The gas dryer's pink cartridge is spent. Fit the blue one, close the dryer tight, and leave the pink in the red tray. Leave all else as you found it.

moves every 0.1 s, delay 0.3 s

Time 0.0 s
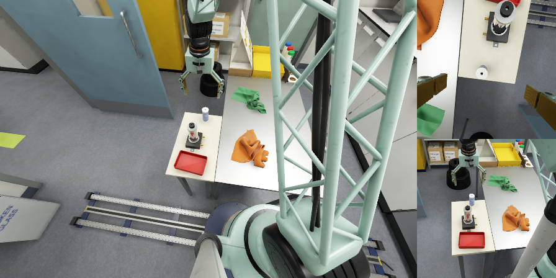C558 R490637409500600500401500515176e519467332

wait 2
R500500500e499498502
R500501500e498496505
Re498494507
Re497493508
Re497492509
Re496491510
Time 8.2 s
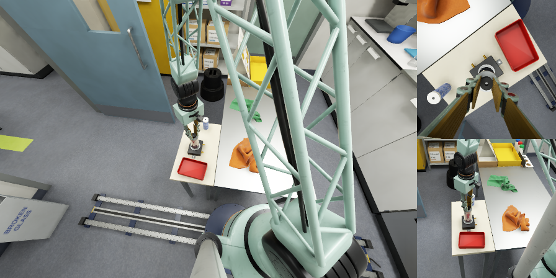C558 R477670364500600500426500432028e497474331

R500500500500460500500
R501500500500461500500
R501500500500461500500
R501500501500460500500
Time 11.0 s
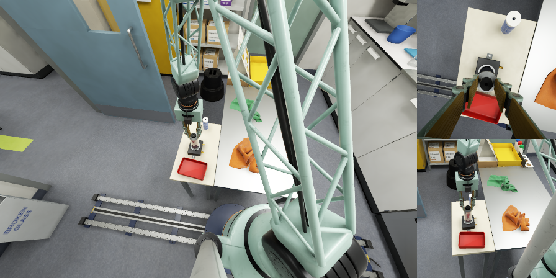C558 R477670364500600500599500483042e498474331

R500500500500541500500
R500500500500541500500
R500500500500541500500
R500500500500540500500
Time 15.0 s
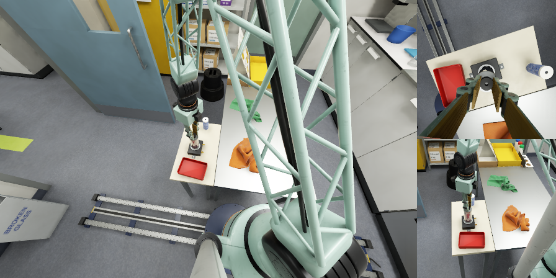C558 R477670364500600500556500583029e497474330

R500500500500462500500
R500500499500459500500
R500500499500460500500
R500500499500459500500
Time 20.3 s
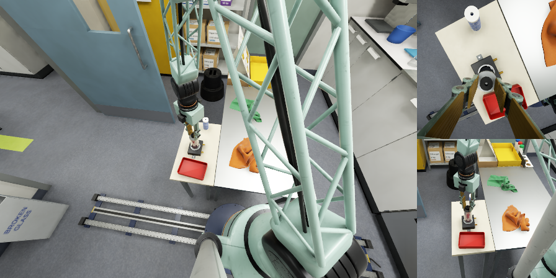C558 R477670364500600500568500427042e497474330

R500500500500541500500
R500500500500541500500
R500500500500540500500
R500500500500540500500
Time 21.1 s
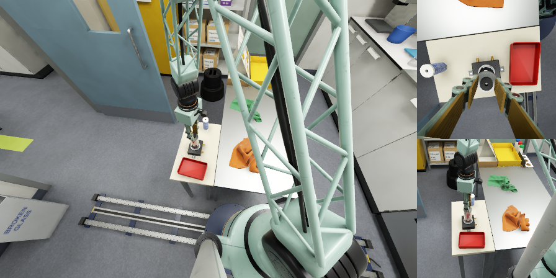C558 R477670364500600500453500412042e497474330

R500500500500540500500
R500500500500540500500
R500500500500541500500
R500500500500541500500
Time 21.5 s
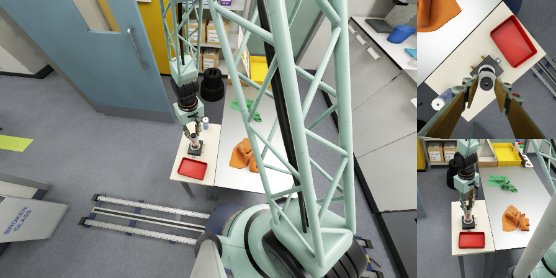C558 R477670364500600500414500450042e497474330

R500500500500541500500
R500500500500540500500
R500500500500540500500
R500500500500541500500
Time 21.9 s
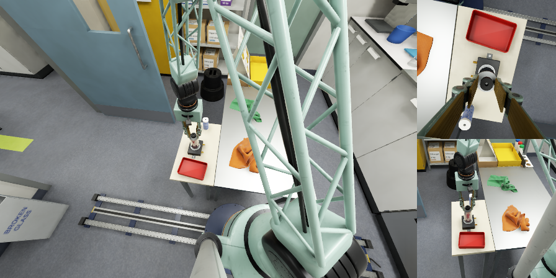C558 R477670364500600500402500517042e497474330

R500500500500541500500
R500500499500541500500
R500500499500540500500
R500500500500540500500
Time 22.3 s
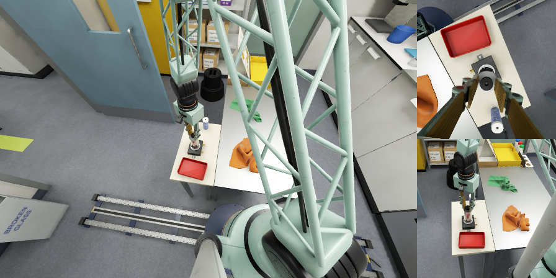C558 R477670364500600500430500572042e497474330

R500500500500541500500
R500500500500541500500
R500500500500541500500
R500500500500541500500
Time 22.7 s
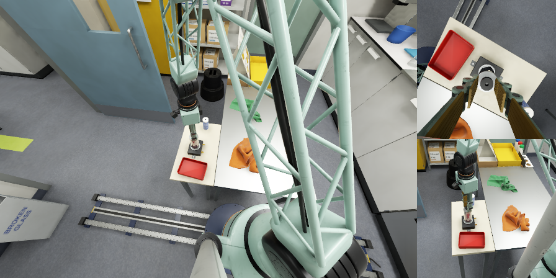C558 R477670364500600500485500599042e497474330

R500500500500536500500
R500500500501521500500
hold
R500500500500500500500
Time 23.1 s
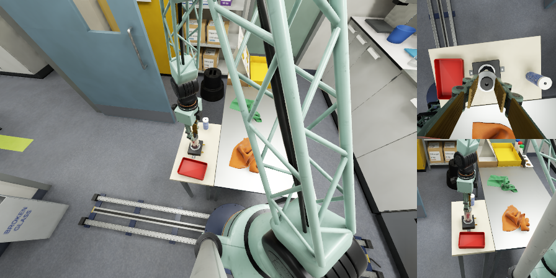C558 R477670364500600499545500589042e497474330

R500500500500500500460
R500500500500500500460
R500499500500500500460
R500500500500500500460
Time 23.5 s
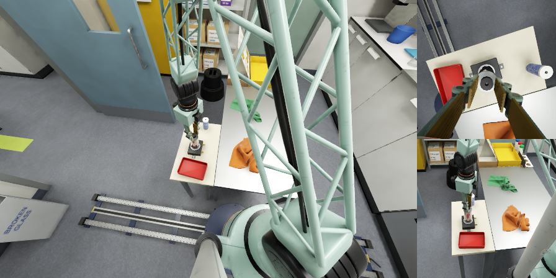C558 R477670364500600500556500583042e497474330

R500500500
hold
R500500500500496500500
R500500500500481500500
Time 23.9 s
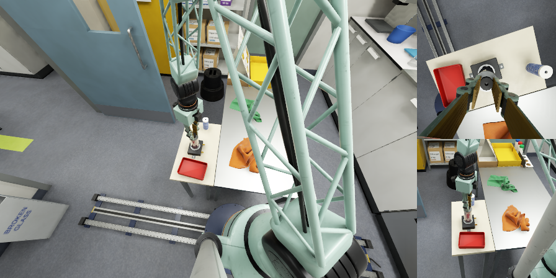C558 R477670364500600500556500583029e497474330

R500500500500466500500
R500500500500459500500
R500500500500459500500
R500500499500459500500
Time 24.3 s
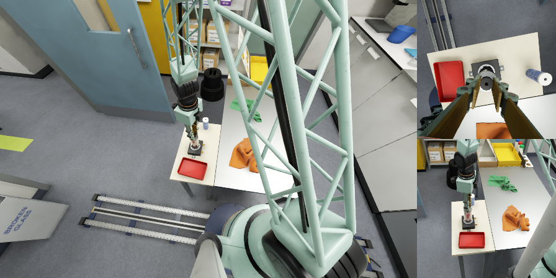C558 R477670364500600500539500592028e497474330

R500500499500459500500
R500500499500459500500
R500500499500459500500
R500500499500459500500
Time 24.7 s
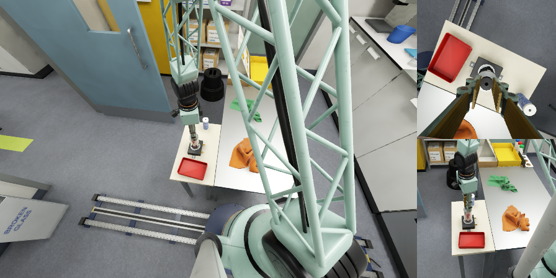C558 R477670364500600500485500599028e497474330

R500500499500460500500
R500500499500460500500
R500500499500459500500
R500500499500459500500
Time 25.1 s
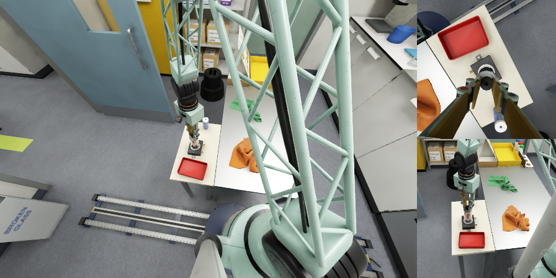C558 R477670364500600500424500565028e498474330

R500500499500459500500
R500500499500459500500
R500500499500459500500
R500500499500460500500
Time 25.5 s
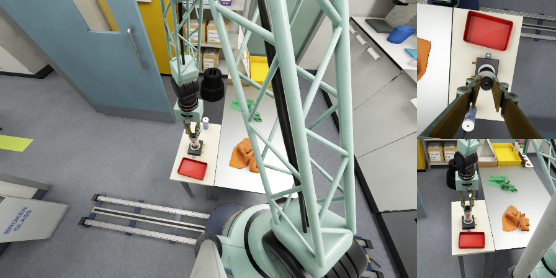C558 R477670364500600500400500509028e498474330

R500500499500459500500
R500500499500459500500
R500500499500460500500
R500500499500459500500
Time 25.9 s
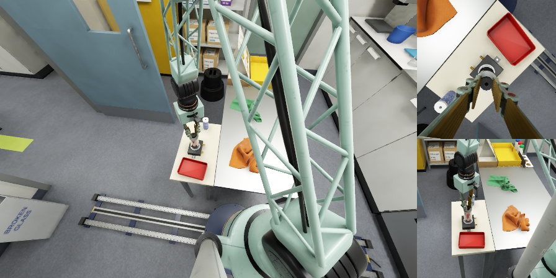C558 R477670364500600500414500449028e498474330

R501500499500459500500
R501500499500459500500
R501500499500460500500
R500500499500459500500
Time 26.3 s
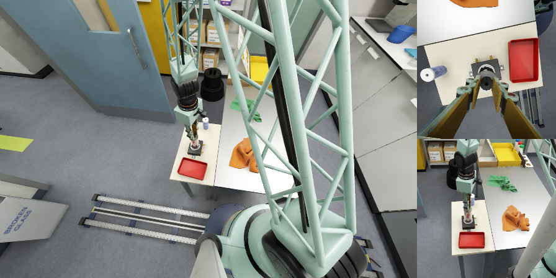C558 R477670364500600500460500408028e497474330

R500500499500459499500
R500500499500459499500
R501500500500460500500
R501500500500460500500
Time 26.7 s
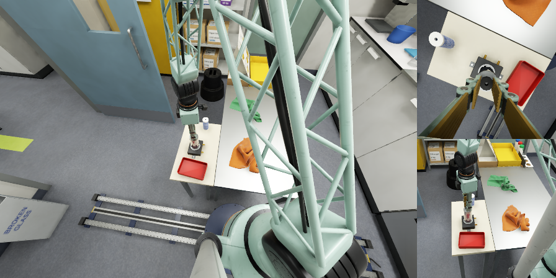C558 R477670364500600500521500402028e498474330

R501500500500459500500
R500500500500459500500
R500500500500459500500
R500500500500459500500
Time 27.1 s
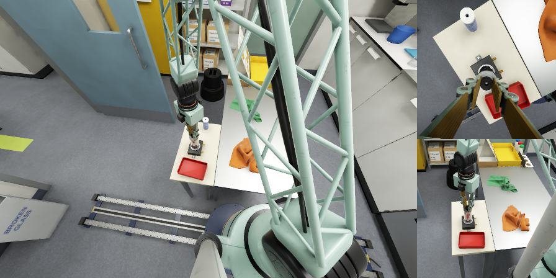C558 R477670364500600500574500433028e497474330

R500500500500460500500
R500500500500461500500
R500500500500475500500
R500500500500491500500
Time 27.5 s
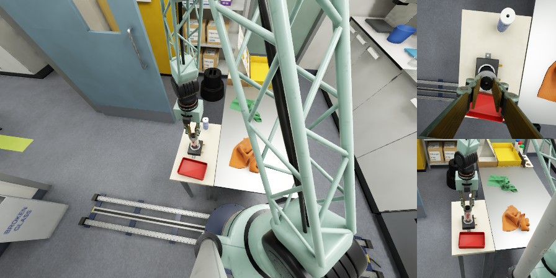C558 R477670364500600500599500489028e498474330

R500500500500499500500
hold
hold
R500500500500500500513
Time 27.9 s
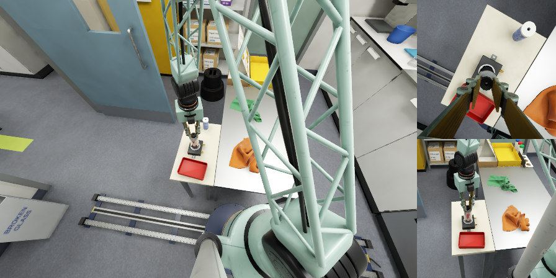C558 R477670364500600500598500519028e498474330

hold
hold
hold
R500500500500502500500
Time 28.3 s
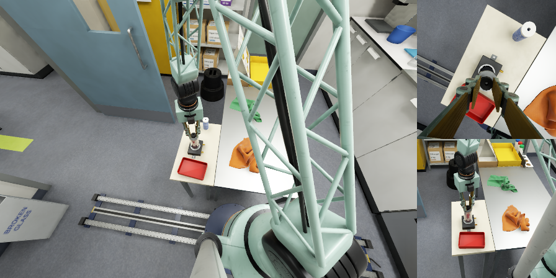C558 R477670364500600500598500520035e498474330

R500500500500516500500
R500500500500532500500
R500500500500540500500
R500500500500541500500
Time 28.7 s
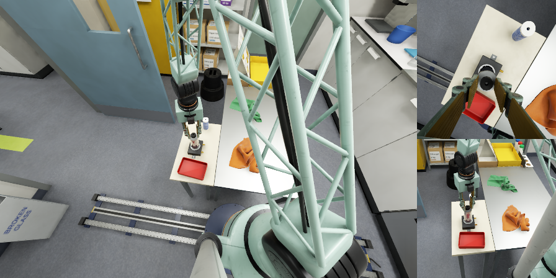C558 R477670364500600500599500515042e498474330

R500500500500541500500
R500500500500541500500
R500500500500540500500
R500500500500540500500
